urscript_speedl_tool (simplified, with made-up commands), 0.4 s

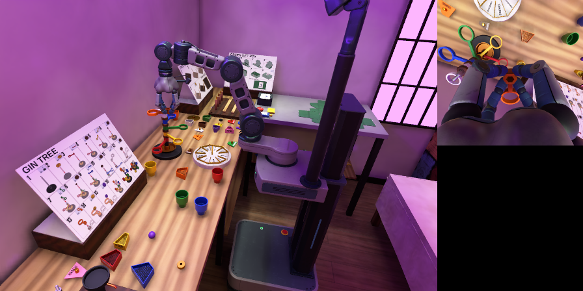R -215 479 1113, 0 100 0, -59 0 -81, 20, tips 0 -20 156, 19 0 156, 0 19 157, -19 0 157. Base. Camera 802, 2 51 86, 100 -4 0

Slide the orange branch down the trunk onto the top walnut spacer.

speedl(in_tool([0.001, 0.004, 0.000, 0.00, 0.00, 0.00]), a=5)
rq_move(247)
set_thumb([0.000, 0.000, 0.000])
set_index([0.000, 0.000, 0.000])
set_middle([0.000, 0.000, -0.001])
set_ring([0.000, 0.000, 0.000])
set_base([0.119, -0.003, -0.105])
